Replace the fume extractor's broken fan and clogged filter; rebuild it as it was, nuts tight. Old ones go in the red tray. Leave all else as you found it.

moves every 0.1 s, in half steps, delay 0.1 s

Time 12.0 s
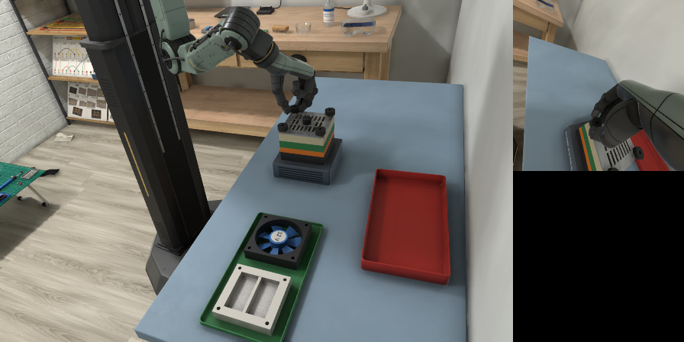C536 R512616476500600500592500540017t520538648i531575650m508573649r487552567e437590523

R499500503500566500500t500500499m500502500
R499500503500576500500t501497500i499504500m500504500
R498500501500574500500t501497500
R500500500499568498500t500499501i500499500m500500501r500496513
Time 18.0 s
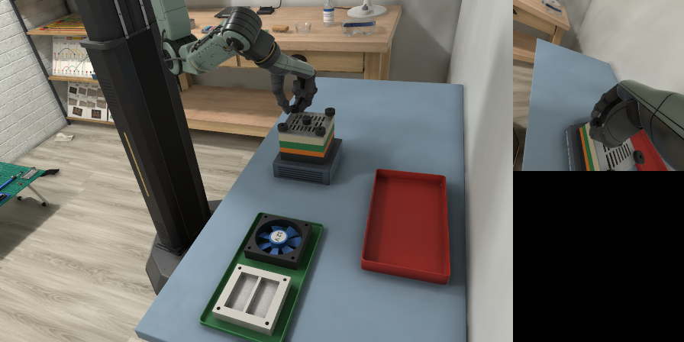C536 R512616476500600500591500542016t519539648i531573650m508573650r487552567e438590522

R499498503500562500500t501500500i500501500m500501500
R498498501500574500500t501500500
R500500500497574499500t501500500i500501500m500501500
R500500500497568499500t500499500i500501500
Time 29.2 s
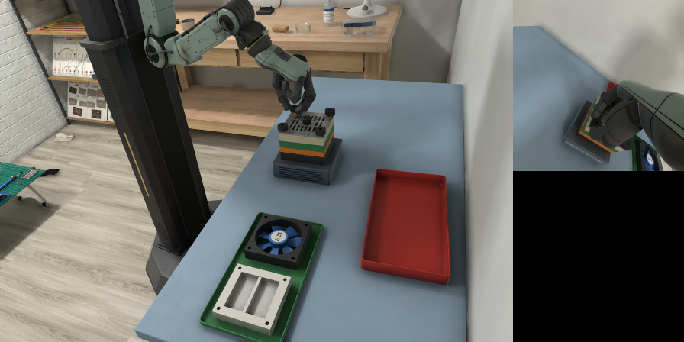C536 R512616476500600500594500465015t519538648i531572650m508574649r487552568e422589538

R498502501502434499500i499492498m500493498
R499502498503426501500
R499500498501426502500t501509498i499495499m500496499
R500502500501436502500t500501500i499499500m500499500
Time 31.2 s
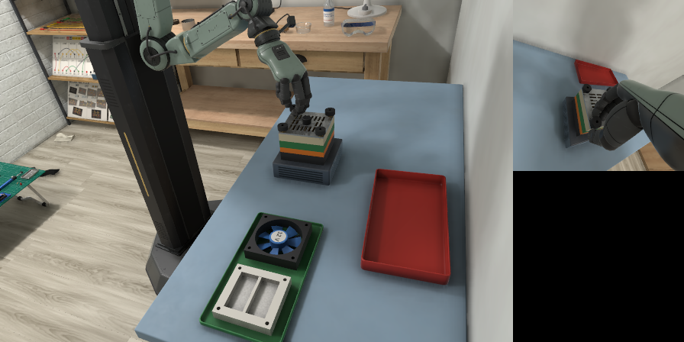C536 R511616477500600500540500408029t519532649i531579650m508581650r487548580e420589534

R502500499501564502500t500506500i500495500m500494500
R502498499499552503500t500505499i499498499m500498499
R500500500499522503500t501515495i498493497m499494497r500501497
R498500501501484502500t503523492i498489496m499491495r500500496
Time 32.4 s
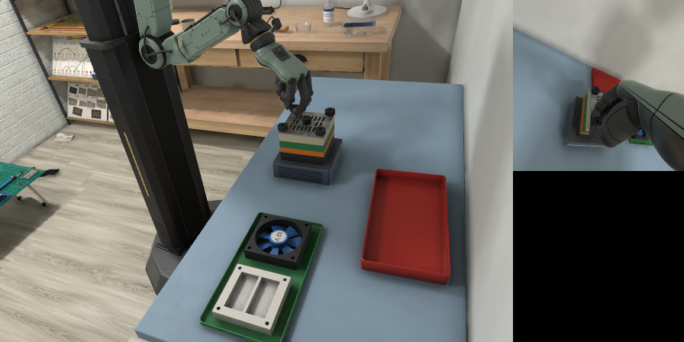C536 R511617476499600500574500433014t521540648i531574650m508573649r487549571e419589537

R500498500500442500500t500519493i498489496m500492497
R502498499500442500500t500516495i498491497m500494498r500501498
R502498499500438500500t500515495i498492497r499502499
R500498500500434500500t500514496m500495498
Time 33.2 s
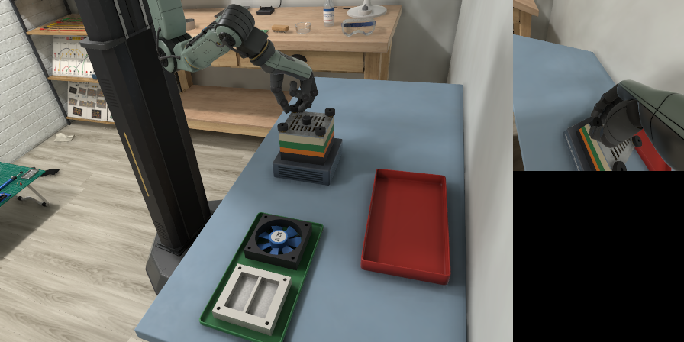C536 R512616476501600500597500525016t519539648i531573650m508573649r486552567e433590529

R500498500501488502500m499501500
R501500502501530502500t500500499i500501500
R499500503500558500500m500502500
R499500503500574500500t500499500i499503500m500503500
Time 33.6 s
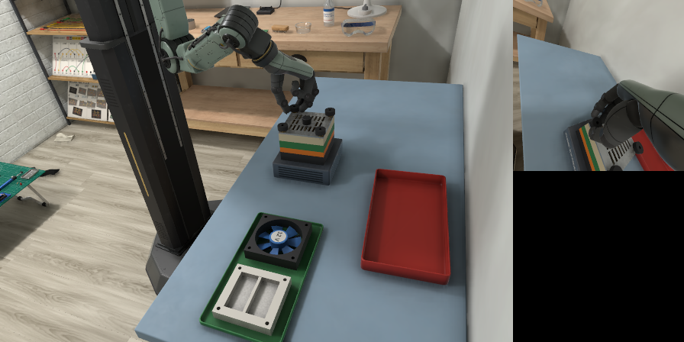C536 R512616476500600500597500524019t519536648i531575650m507574649r486552567e435590525

R499500503500576500500t501497500i499504500m500504500
R501500502497570499500
R500500500497566499500r500499501
R500500500497562499500t500499500m501501500r501498505
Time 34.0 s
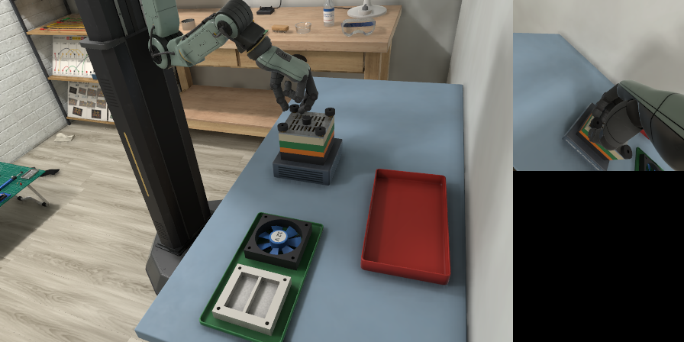C536 R512616476499600500596501470026t520534648i530579650m507579649r486552568e425590536

R498500501497558499500r501499506
R500500500500558500500t500499501i500501500r500499506
R501500502500558500500m501501501r500499506
R501500502498560501500r500498505
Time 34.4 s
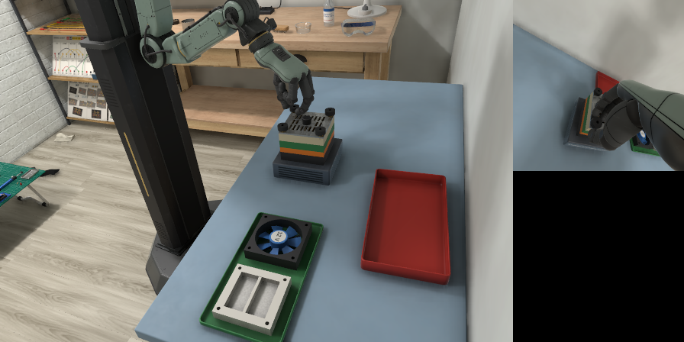C536 R512616476500600501573501431028t520533649i530580650m508579649r486550575e419589538

R500500500498560501500m500501500r500499504
R502500499500562500500t500503500i500497500m500497500
R503500501500568500500t500506500i500495500m500494500
R503500501498568501500i500495500
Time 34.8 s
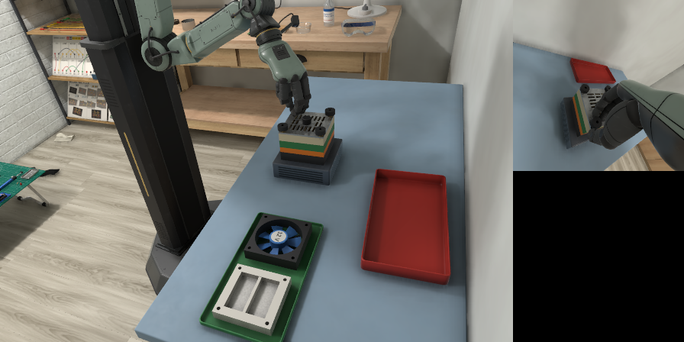C536 R512616476500600500533500406025t520534649i530579650m508579650r486549579e421589533

R502500499499558503500t500502499i500499499m500499499
R500500500501538502500t501510497i500496499m500496498r500500498
R500500500501500502500t503520493i499492497m499492496r500500496
R500500500501464502500t504527490i498487496m499487494
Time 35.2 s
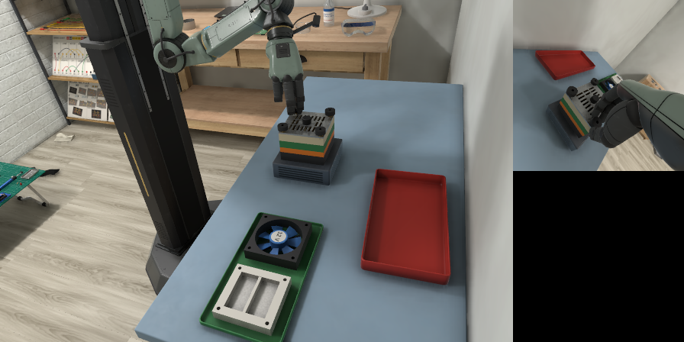C536 R512616477500600500499500400018t519538648i531575649m508576650r486549578e430590529

R499500498501442502500t503524491i498489496m499488495r500500497
R499498498500432500500t502522493i499490497m500490496r500500497
R499498498500432500500t502525491i498488496m500489496r500500497
R500500500501436497500t502528490i498487496m499488495r500501497
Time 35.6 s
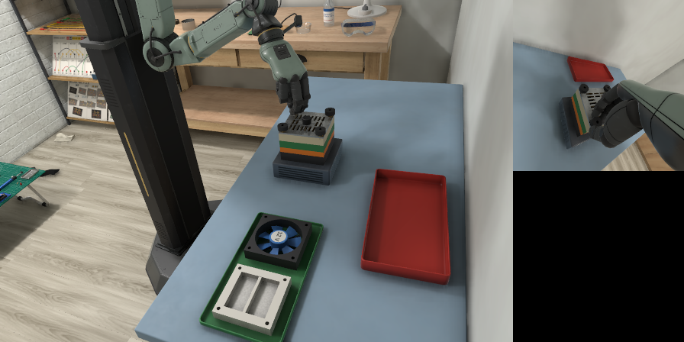C536 R512616477499600500541500409016t520539648i531574649m508574649r486549574e422589532

R500498500501438497500t502526490i498488496r500501497
R500498500499440498500t502525491m499489495r500501497
R500500500499442498500t502523492i499489497m500490496r500501497
R500498500500442500500t502522492
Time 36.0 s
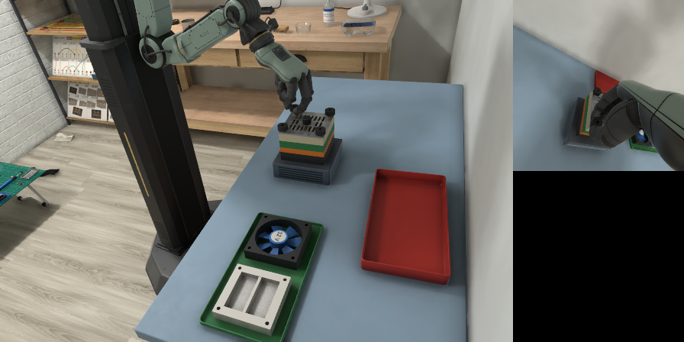C536 R512616476500600500578500438016t520539648i530574649m507574649r486550570e419589538

R500498500500442500500t502521493i498490497r500501498
R500500500500440500500t502520493m500491496r500501499
R500500500500436500500t501519494i498491497
R502500499503432501500t501518494i499491497m500492497
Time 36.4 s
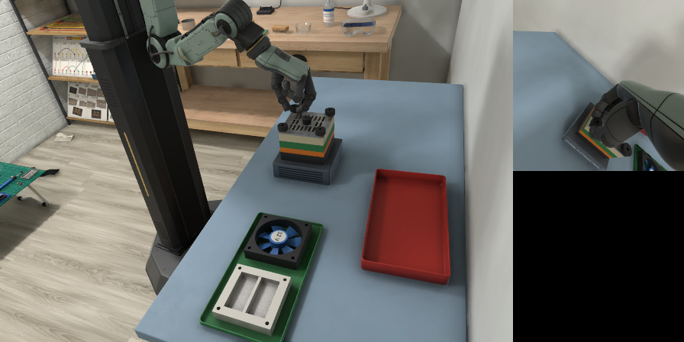C536 R511616476500600499598500478016t520539648i530574650m507574649r486551568e424589537

R502500499503426501500
R502500499500428500500i499492497
R500500500501438502500
R500498500501458502500
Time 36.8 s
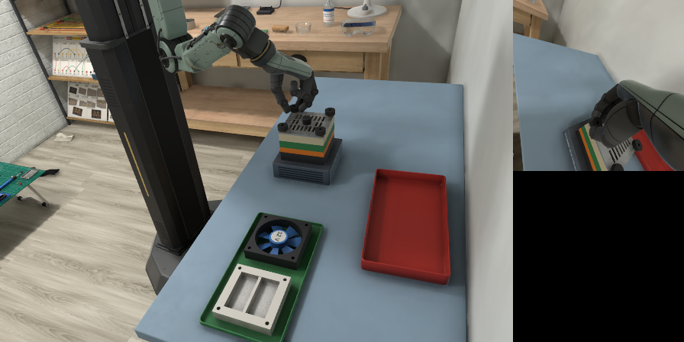C536 R511616476501600499595499531016t519539648i530574649m507574649r486551568e434590527

R501498502501482502500
R501498502501496502500t502521493i499490497m500491496
Rt501519494i499491497m500492497
Rt501517494i499492497m500493497
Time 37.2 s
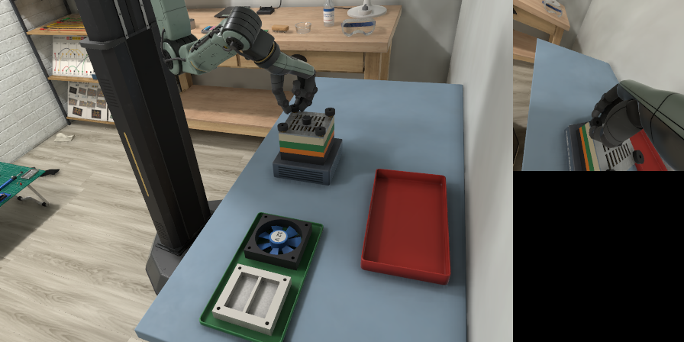C536 R511616476500600500590500544016t520539648i530574649m508574649r486551568e438590522

R501500502500512500500t501509498i499496499m500496499
R501500502500532500500t500501500i499500500m500499500
R499498503500552500500t501500500i500501500m500501500
R499500503500570500500t500500499i500501500
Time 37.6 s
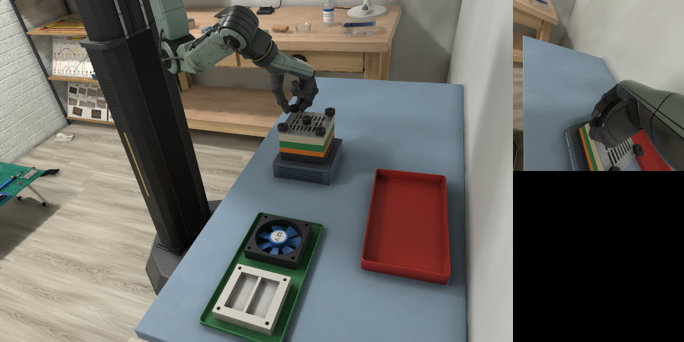C536 R512616476500600500596500528019t519537649i530575649m508575650r486551568e436590524

R499502503500576500500i500501500m500501499
R498500501497572499500t500499500i500502500
R500500500497566499500t501497500i500504500m500503500
R500500500497562499500
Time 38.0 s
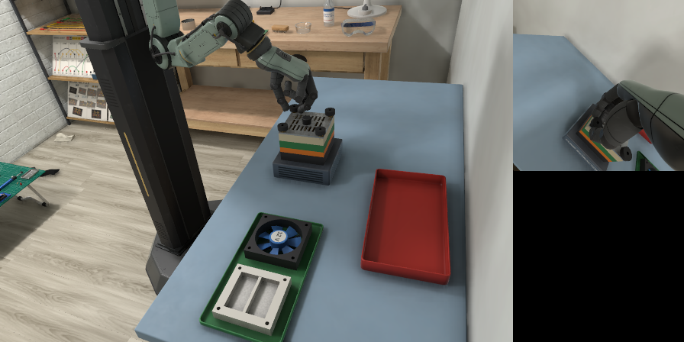C536 R512616476500600500597500475021t519536648i530577649m508577649r486551568e426590535

R500500500497560499500t500497500r500499502
R500500500500558500500m500501500r500499506
R500500500500558500500r500497508
R500500500498558501500t500499501i501501501r500498508
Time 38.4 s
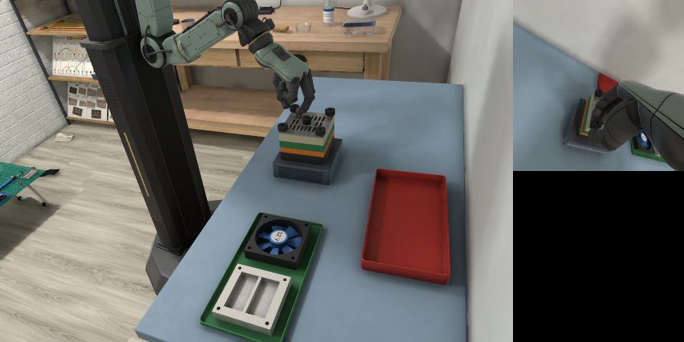C536 R512616476500600501576501435027t519533648i530579649m508579649r486550572e420589538

R501500502498560501500r500499505
R501500502500562500500r500500504
R500500500500566500500t500504500i500497500m500496500
R502500499501570502500t500506500i500494500
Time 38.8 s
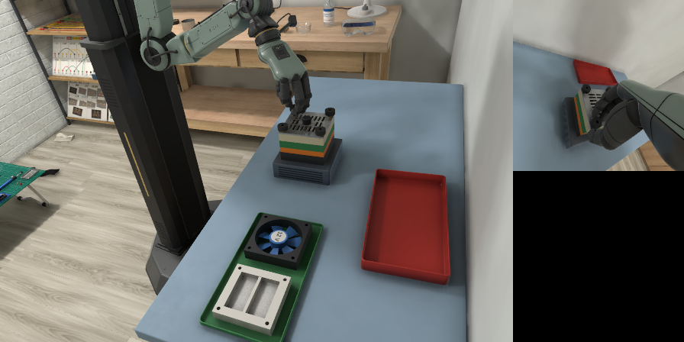C536 R512616477500600500538500407028t519532649i531580650m508579649r486548579e420589534

R503500501501562502500t500506500i500494500m500496501
R503500501499548503500t500503499i499498499m500499500
R500502500499516503500t501512496i499494498m500495498r500500498
R500502500501478502500t503521493i498490497m500490496r500500496
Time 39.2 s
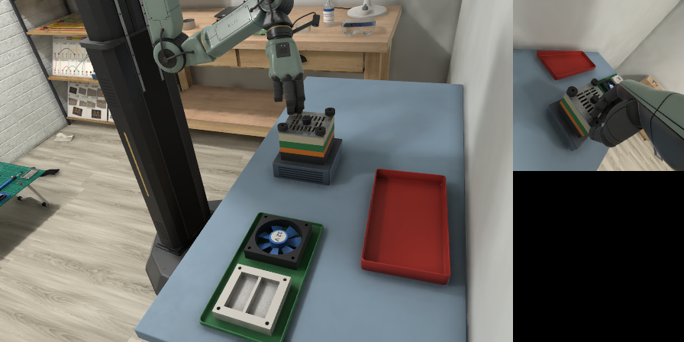C536 R512616477500600499498499400018t519538649i531575650m508576650r486548580e430590529

R497500499501448502500t503521493i498490497m500490496
R497500499500434500500t502517495i499492498m500492497r500500496
R497500499502432499500t501518494i499491497r500500497
R500500500502434499500t500520493m500492496r500500497
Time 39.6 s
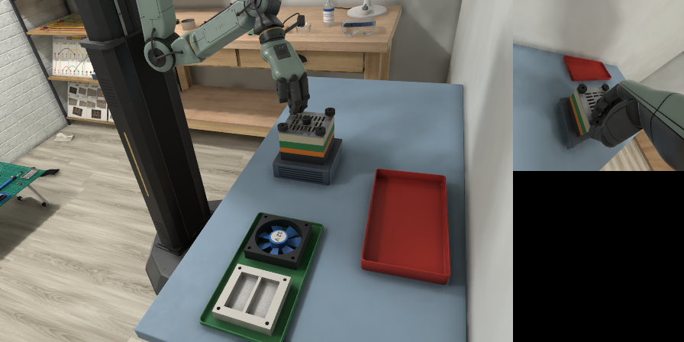C536 R512616477499600500536500407015t521540648i531574650m508574649r486549575e423590532

R500500500499436498500r500501497
R500498500499440498500t500518494m500493497r500501497
R500498500499442498500t501517494i498492497r500501497
R500500500499442498500r500501497
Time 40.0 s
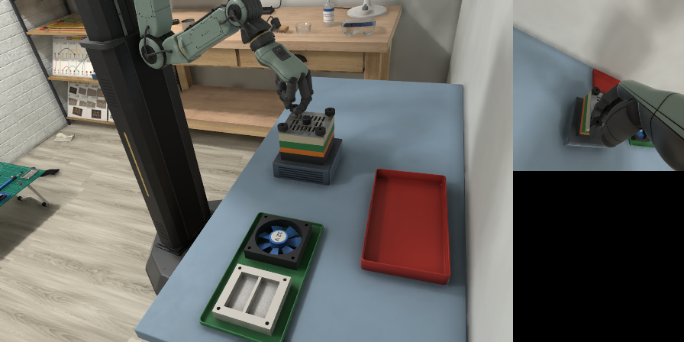C536 R512616476499600500575500434015t520540648i531574649m508574649r486549571e419589537

R500500500502442499500
R500498500502440499500t501518494r500501498
R500498500500438500500t502519493i499491497m499491496r500502499
R502500499500434500500r500501499
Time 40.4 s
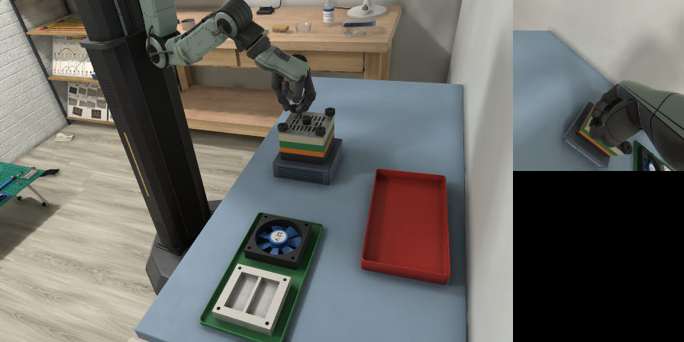C536 R511616476500600500597500474015t519540648i531574649m508574649r486551568e423589538

R502500499501428502500
R502498499501424502500t501514496i499494498m500494498
R502498499501434502500t500504499i499498499m500498499
R500498500500454500500t500499500i500501500m500501500
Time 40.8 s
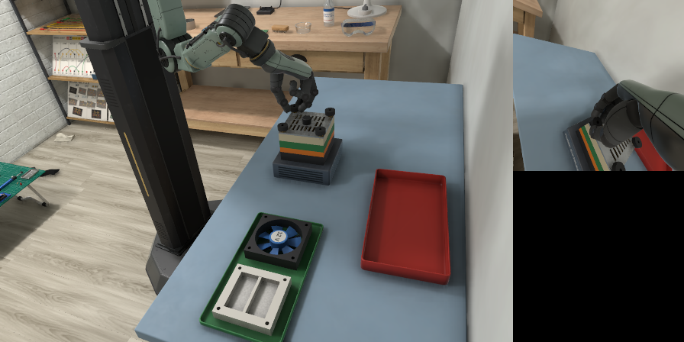C536 R511616476500600499596500527015t520539648i531574649m507574649r486552567e433590528

R501498502501496502500
R501500502501536502500i500501500m500501500
R499500503500562500500t499500500i500501500m500502500
R499500503500576500500t500498500i500504500m500504500
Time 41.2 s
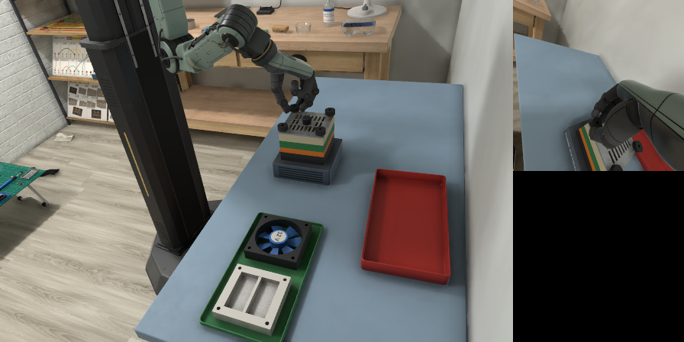C536 R512616476500600500598500522019t519537648i531575649m507575649r486552567e435590526

R499500503500576500500m500503500
R501500502499570498500
R500500500497564499500t501498500r500499504
R500500500498560501500t500498500m501501500r500499506
